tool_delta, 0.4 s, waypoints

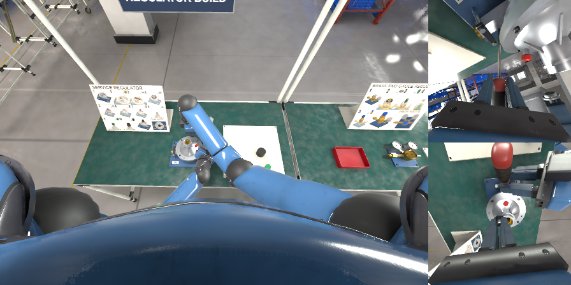R -110 712 413, -5 100 3, 9 3 -100, 10. L -33 792 387, 10 47 88, -78 -51 36, 28. Base. Camera 942, 0 89 45, 100 0 0

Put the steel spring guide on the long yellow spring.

R467516523497505493490 L500502500499500501472 B500500500
